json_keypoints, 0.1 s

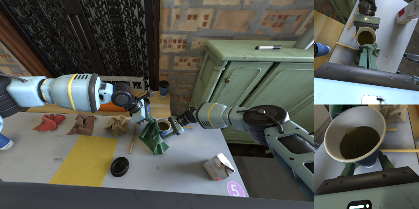R 494 -10 53, -28 80 -53, 94 34 1, 63. L 474 49 203, 10 -49 -87, -98 -22 0, 2. Base. Head 3 45. Camera 162 4 629, 71 4 -71, 5 -100 0
{"right": {"points": [528.2, -106.2, 116.8, 455.7, -24.1, 52.7, 533.3, 3.8, 53.7]}, "left": {"points": [461.3, 107.7, 307.3, 463.0, 46.9, 203.2, 484.8, 51.7, 203.2]}, "base": [0.0, 0.0, 0.000], "head": [0.054, 0.786]}

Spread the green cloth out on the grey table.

{"right": {"points": [528.0, -106.5, 117.5, 456.3, -23.9, 53.7, 532.0, 3.3, 54.7]}, "left": {"points": [458.0, 110.6, 309.2, 458.9, 49.6, 205.2, 482.5, 54.8, 205.2]}, "base": [-0.1, 0.0, 0.000]}
